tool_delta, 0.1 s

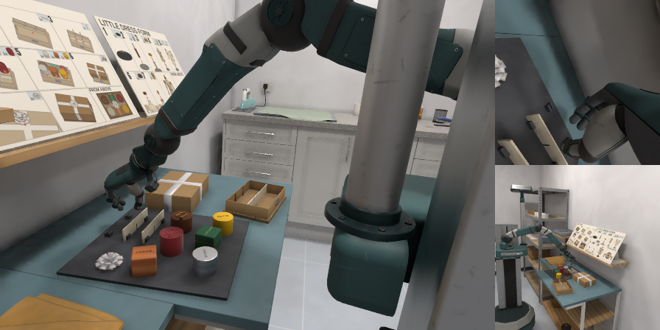R -283 347 709, 2 92 39, -100 0 4, 26, tips 15 26 124, 21 67 126, 4 67 125. Base. Camera 439, 2 30 95, 100 -6 0

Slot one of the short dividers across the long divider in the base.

R501500504500500500501t500500500i500501500m500500500
